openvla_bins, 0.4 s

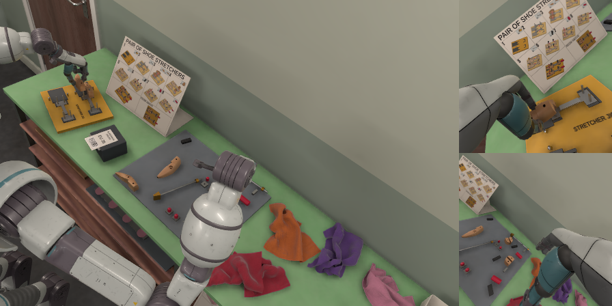R 17 110 1182, -12 66 74, 46 -62 63, 119, tips 21 -14 152, 30 130 154, 6 130 155. L -709 -339 1814, -17 67 72, -78 35 -51, 9, tips 23 -37 153, 25 -76 155, 9 -56 78. Base. Camera 1303, 13 -66 -74

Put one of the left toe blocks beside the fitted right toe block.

128 128 128 128 128 128 255 128 128 128 128 128 128 128 128 128 128 132 133 128 128 128 0 128 128 128 128 128 128 128 128 128 128 128 128
